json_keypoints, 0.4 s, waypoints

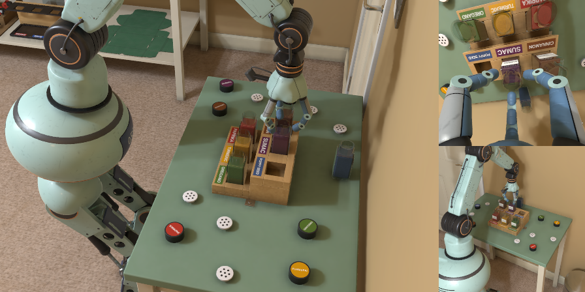R 473 -134 164, -1 0 -100, 80 60 -1, 48, tips 0 -34 146, 27 16 146, -28 16 146. Base. Camera 318 -1093 954, 0 74 -67, 100 0 0
{"arm": {"points": [473.3, -133.6, 284.4, 445.3, -154.5, 164.6, 499.9, -113.2, 164.3], "thumb": [0.0, -34.0, 146.3], "index": [26.6, 15.6, 146.2], "middle": [-27.7, 15.8, 145.9]}, "base": [0.0, 0.0, 0.000]}

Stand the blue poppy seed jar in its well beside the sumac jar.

{"arm": {"points": [473.5, -133.6, 286.4, 441.3, -157.4, 166.7, 503.8, -110.3, 166.1], "thumb": [0.0, -37.9, 146.2], "index": [32.1, 19.1, 146.1], "middle": [-32.3, 18.2, 146.9]}}
